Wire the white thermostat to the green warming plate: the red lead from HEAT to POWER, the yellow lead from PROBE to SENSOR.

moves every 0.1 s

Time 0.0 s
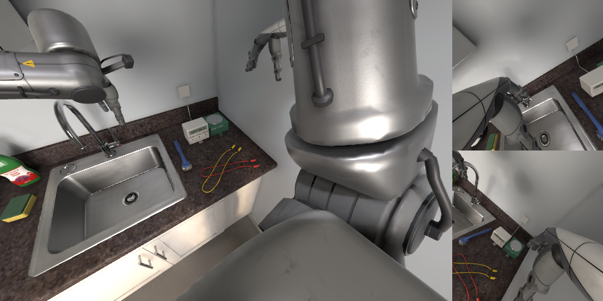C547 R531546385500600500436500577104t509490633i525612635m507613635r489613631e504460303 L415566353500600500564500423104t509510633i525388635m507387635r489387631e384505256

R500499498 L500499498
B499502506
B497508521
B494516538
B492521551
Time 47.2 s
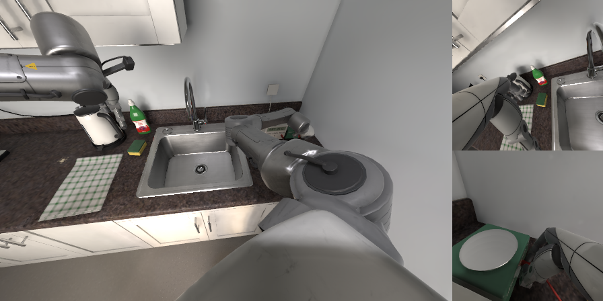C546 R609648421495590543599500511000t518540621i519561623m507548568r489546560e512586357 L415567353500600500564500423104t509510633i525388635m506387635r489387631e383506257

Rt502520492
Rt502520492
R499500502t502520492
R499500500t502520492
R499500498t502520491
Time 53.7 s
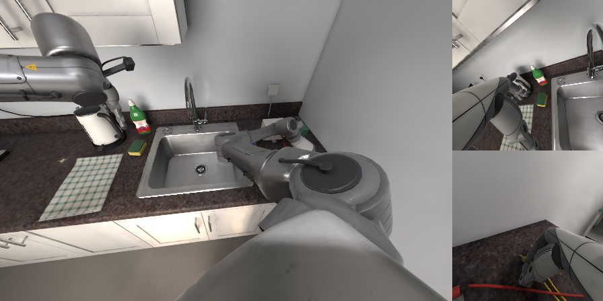C546 R609653390532590530568500427000t518541622i519559622m507546578r489544571e504598347 L415568353500600500564500423104t509510633i525388635m506387635r489387631e384506257

hold
Ri499506503
Ri499505503
hold
hold
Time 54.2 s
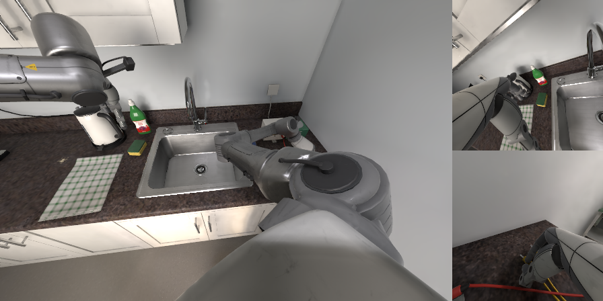C547 R609652390532590530568500427000t518541623i519562624m507546580r489544571e504597347 L415568353500600500564500423104t509510633i525388635m506387635r489387631e384506257

hold
hold
R501500499t500498500i499505502
R501498498t499495500i498509502
R502498496500502500500t499492500i498513501
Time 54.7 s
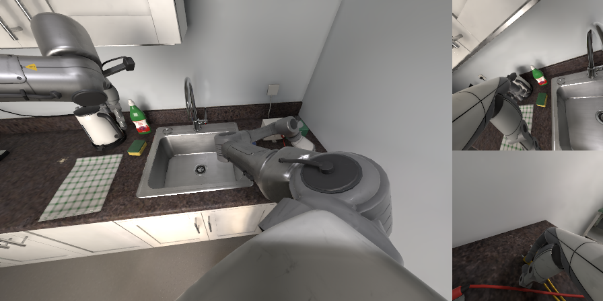C547 R609652390532590530568500427000t518539623i518564625m507546580r489544571e503597347 L415568353500600500564500423104t509510633i525388635m506387635r489387631e384506256

R503499494500504499500i498512500
R504499493
R504500493501502500500i499504500
R503503494i499502500
R501506497i499501500m500501501
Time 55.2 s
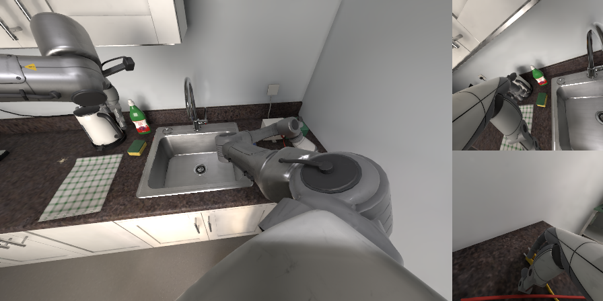C547 R611652388534590529565500424011t517533623i518573623m507546580r489544571e504598347 L415567353500600500564500423104t509510633i525388635m506387635r489387631e383506256

R500508499i499501501
R499508499i499501502
R498508501i499501503
R497507503
R497507504i498503504
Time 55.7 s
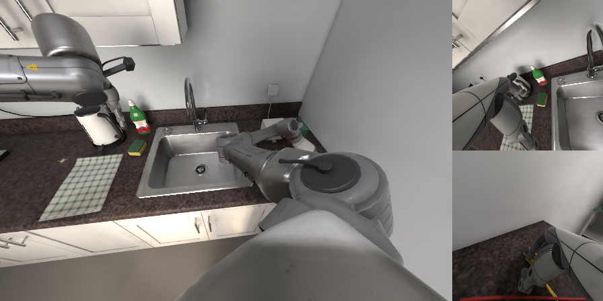C546 R611653389534590528565499424009t517533623i519568622m507547581r489544571e505599347 L415568353500600500564500423104t509510633i525388635m506387635r489387631e384506257

R498506503i498504504
R498508502
R499510500i498504504
R499511498
R499513498i498505505
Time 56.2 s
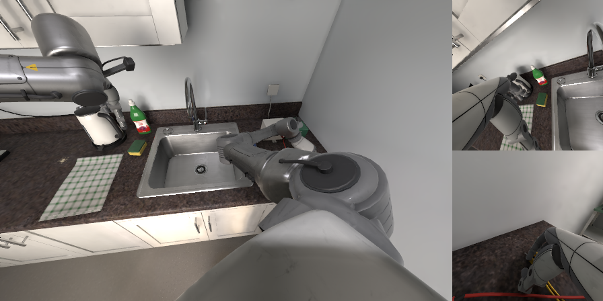C546 R611653390535589528565499424009t517533623i519567622m507547581r489544571e506600347 L415568353500600500564500423104t509510633i525388635m506387635r489387631e384506257

Ri497506505
Ri497508505
hold
Ri496509505
R499511500t500499499i496510505
R500501499t499496500i495515505
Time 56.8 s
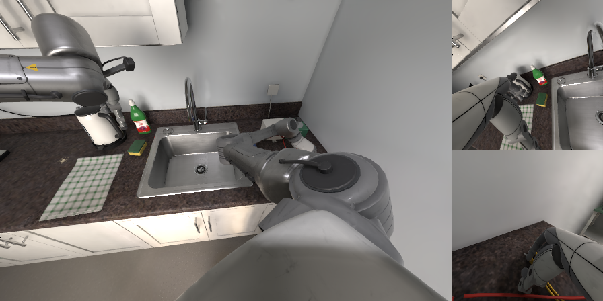C546 R611653390535589528565498424009t517532622i519567623m507547581r489544571e506600347 L415568353500600500564500423104t509510633i525388635m506387635r489387631e384506257

R501492498t499492500i494520504e497489506
R502488497t498490500i494523501e497489506
R501487498501500501500t498489501i496515499
R500487497503500503500t498489504i500504501
R500487497506500505500t497486508i501500505
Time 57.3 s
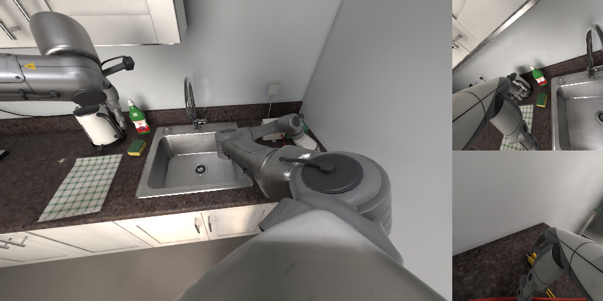C547 R611648389532590530565502424036t514518624i515593627m507547581r489544571e504594349 L415567353500600500564500423104t509510633i525388635m506387635r489387631e383506256

R501487498509500508500t497487509i502498507
R501489499510500510500t498494506i501501506
R501492499511500510500i501501503
R501494500510500509500
R500496499506500506500
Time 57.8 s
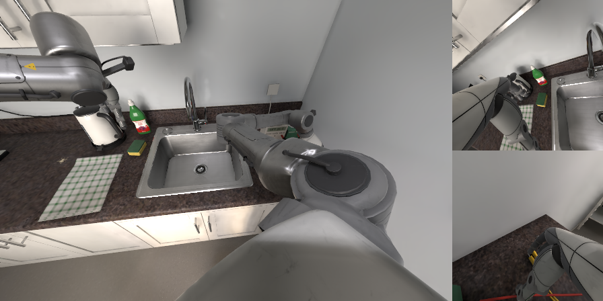C547 R611643390517587546562527427046t512508633i516593634m507547581r489544571e505582355 L415567353500600500564500423104t509510633i525388635m506387635r489387631e383506256

Re502492504
hold
hold
R505504496
R509509492500500498500
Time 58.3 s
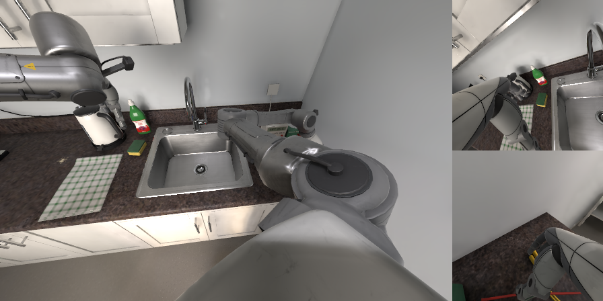C547 R612644389516587548562529427046t512508633i517593635m507547581r489544571e506580357 L415567353500600500564500423104t509510633i525388635m506387635r489387631e383506256

R507511492
R503510495
R501508497
R500506498
R498503500
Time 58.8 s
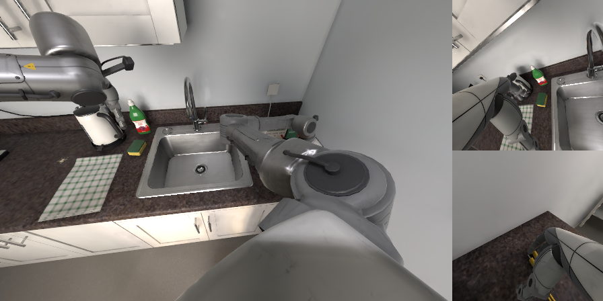C547 R614649387517586548562528427046t512508633i517593635m507547581r489544571e507584355 L415567353500600500564500423104t509510633i525388635m506387635r489387631e383506256

R496500502
R495500503500498500500i499500500
R496500504500496501500
R497499506500496501500i499500500
R497500508500496500500
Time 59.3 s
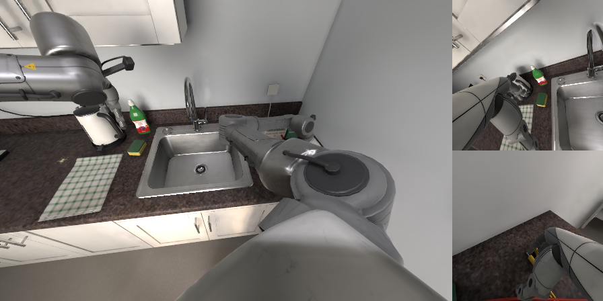C547 R612649390515587547566527430046t512508633i516594634m507547581r489544571e507584355 L415567353500600500564500423104t509510633i525388635m506387635r489387631e383506256

R497500509501496500500
R496500509501496501500
R496500508501496501500
R495500507501496500500
R494500507501496500500
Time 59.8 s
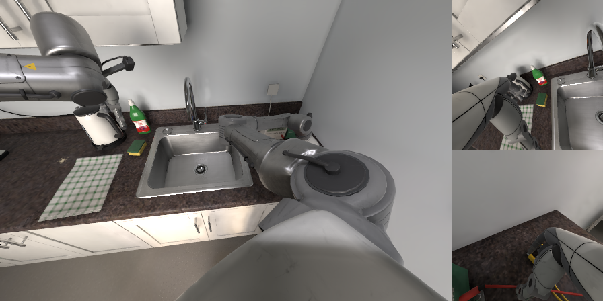C547 R610649395512587549571527435046t512508633i516594634m507547581r489544571e506584355 L415567353500600500564500423104t509510633i525388635m506387635r489387631e383506256

R494499506500496501500
R497498503
R501496499
R502491497i500499500
R501486497501500500500e498490503
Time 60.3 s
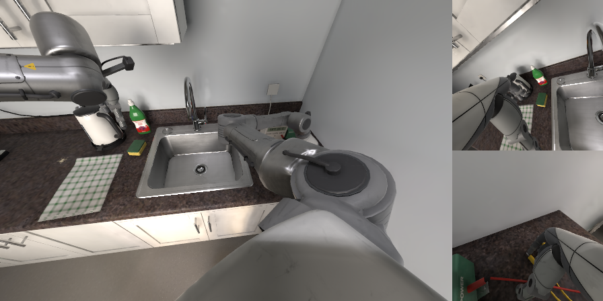C547 R609648396510587549573527437046t512508633i516594634m507547581r489544571e506583355 L415567353500600500564500423104t509510633i525388635m506387635r489387631e383506256

R500485497
R500487498
R500492498
Ri500501500
hold
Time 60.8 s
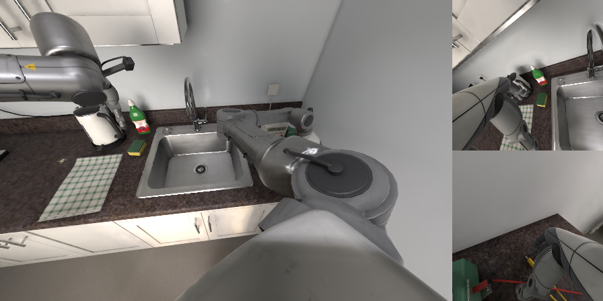C547 R609643396510587549573528437046t512508633i516594634m507547581r489544571e505579356 L415567353500600500564500423104t509510633i525388635m506387635r489387631e383506256

R500499499
Rt500501498i500498498
R499499496498501498500t501505495i500494495
R498500494497503496500t502508492i500492492
R498501493497504495500t502509491i500491491
R498502493496504495500t502509494i501491494
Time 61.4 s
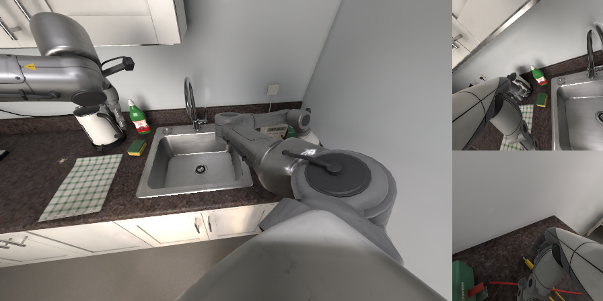C547 R609644394516588545572522434033t514517625i516584626m507547581r489544571e503583354 L415567353500600500564500423104t509510633i525388635m506387635r489387631e383506256

R498502494496504496500t502509497i501490498
R498503494496504496500i501490500
R498503493496504495500t501504500i501495500
R498502493496503495500t501503500i501495500
R497503494496503496500t501504500i501496500
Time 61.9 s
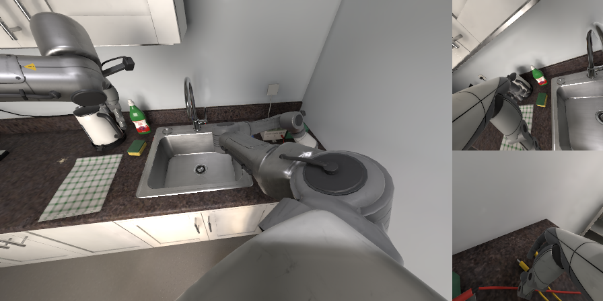C547 R608646391526589537568510427018t516526622i518572624m507547581r489544571e501590350 L415567353500600500564500423104t509510633i525388635m506387635r489387631e383506256

R498503494495504496500
R499503494495504496500t501504500
R498503495496504496500t500501500i500499500
R499501496t500504499i500495498m500500498r500500499
Rt500502500i499500500m499500500r500500501
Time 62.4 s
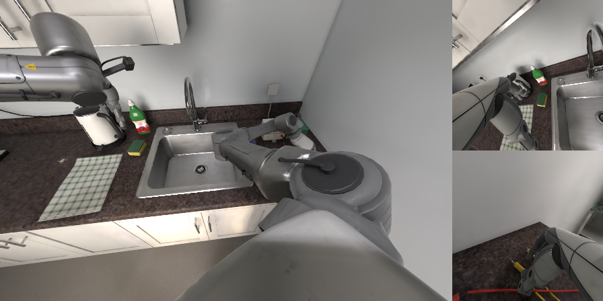C547 R607648388534590528563500423011t516531622i518568623m507547580r489544571e501595347 L415567353500600500564500423104t509510633i525388635m506387635r489387631e383506256

R500499498t500502500i500498500m499500500r500499500
Ri500502501m500500501r500500501
hold
hold
R504503503
R508507506
